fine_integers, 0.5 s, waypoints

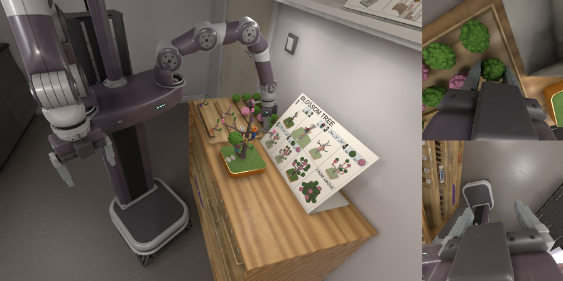R 324 -256 268, 0 0 -100, 0 -100 0, 94. L 367 573 42, 19 10 -98, 41 -91 -1, 49. Base. Camera 788 -317 701, -52 56 -65, 70 71 6
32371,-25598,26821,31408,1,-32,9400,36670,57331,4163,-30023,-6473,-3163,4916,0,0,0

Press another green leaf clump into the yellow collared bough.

32366,-25639,26813,31412,0,-36,9400,36131,49872,18149,-30069,-6503,-3251,3922,1,-3,0
